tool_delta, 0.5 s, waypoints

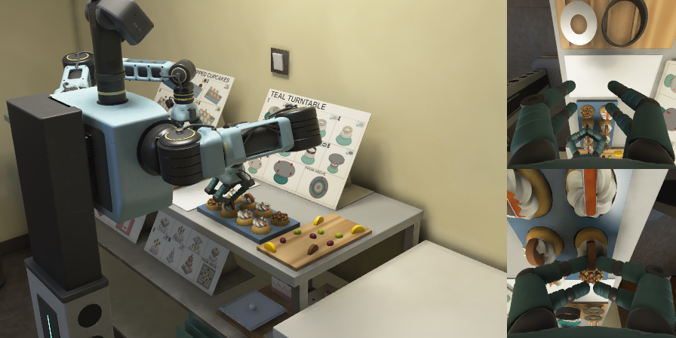R -90 722 1555, -19 96 20, -74 0 -68, 6, tips 19 -10 109, 19 12 109, -19 10 108, -19 -10 108. L -210 609 1716, 0 100 0, 76 0 65, 43, tips 19 30 131, 19 -30 131, -19 -30 131, -19 29 131. Base. Camera 774, -1 37 93, 100 1 0

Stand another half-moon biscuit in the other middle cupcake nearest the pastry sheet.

R502499507500500499497t500501500i500499499m500500500r500500500 L500500500500500500499t500500500m500500500r500500500 B500500500
